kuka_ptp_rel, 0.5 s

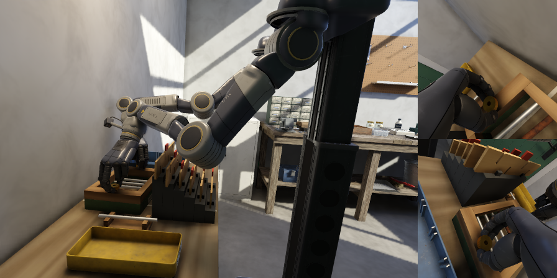R joints -17 60 29 24 6 -103 -123, 536 -25 79, 0 0 -100, -64 77 0, 21, tips 15 28 124, 23 65 125, 6 64 125, -10 42 56, -22 42 51. L joints 10 42 -53 68 -2 -111 110, 531 175 79, 0 0 -100, -17 -98 0, 22, tips 15 -28 124, 24 -65 125, 6 -65 125, -10 -43 56, -22 -41 51. Torso joints 655. Base. Camera 209 765 369, 9 -97 -21, -99 -10 7

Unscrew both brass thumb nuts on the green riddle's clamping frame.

R: PTP_REL {A1 -3.05, A2 -5.46, A3 5.16, A4 12.25, A5 0.85, A6 0.58, A7 10.05}
R: GRIP(23.5)
R: SET_thumb({thumb_x -0.4, thumb_y -16.3, thumb_z 3.9})
R: SET_index({index_x 1.1, index_y 8.8, index_z 2.1})
R: SET_middle({middle_x 0.1, middle_y 10.0, middle_z 3.2})
R: SET_ring({ring_x -0.2, ring_y 0.2, ring_z -0.3})
L: PTP_REL {A1 7.07, A2 -2.00, A3 -7.05, A4 7.46, A5 -0.31, A6 5.20, A7 -10.09}
L: GRIP(24.6)
L: SET_thumb({thumb_x -1.4, thumb_y 10.7, thumb_z 1.9})
L: SET_index({index_x 0.9, index_y -6.0, index_z 1.1})
L: SET_middle({middle_x 0.1, middle_y -5.8, middle_z 1.5})
SET_torso({t1 -1.3})
